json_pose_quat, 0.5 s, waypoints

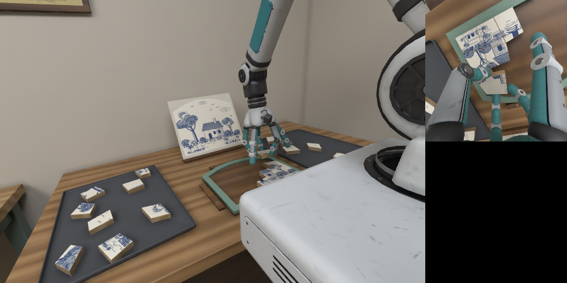R 474 -83 73, -18 -3 -98, 96 21 -19, 43, tips 0 -29 146, 93 -30 144, 17 24 146, -18 24 146, -90 -29 145. Base. Camera -8 317 341, 86 -38 -34, -43 -90 -9
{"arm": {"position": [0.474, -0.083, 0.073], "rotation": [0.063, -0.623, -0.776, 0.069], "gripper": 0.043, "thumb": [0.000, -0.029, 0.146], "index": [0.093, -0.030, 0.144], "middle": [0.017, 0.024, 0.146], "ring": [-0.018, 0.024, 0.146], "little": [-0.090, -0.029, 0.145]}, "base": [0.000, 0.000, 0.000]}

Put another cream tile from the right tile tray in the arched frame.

{"arm": {"position": [0.475, -0.059, 0.053], "rotation": [0.078, -0.555, -0.825, 0.072], "gripper": 0.029, "thumb": [0.000, -0.024, 0.144], "index": [0.093, -0.031, 0.144], "middle": [0.014, 0.021, 0.145], "ring": [-0.014, 0.019, 0.144], "little": [-0.091, -0.029, 0.145]}}
